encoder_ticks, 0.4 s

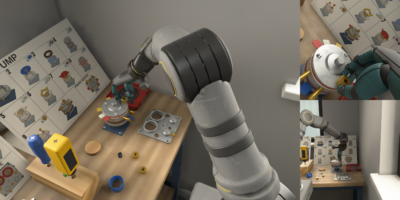R joints 20 33 -29 95 63 50 -93, 478 -264 107, -1 0 -100, 98 18 -1, 11, tips 12 27 104, 21 51 105, 5 50 105. Torso joints 573. Base. Camera 143 204 638, 33 -64 -69, -90 -43 -3
2280,2421,1722,3126,2767,2618,988,11,12,27,104,21,51,105,5,50,105,573,0,0,2048

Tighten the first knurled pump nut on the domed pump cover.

1865,2434,1403,3272,2633,2301,1754,0,15,44,98,19,44,102,5,44,102,572,0,0,2048
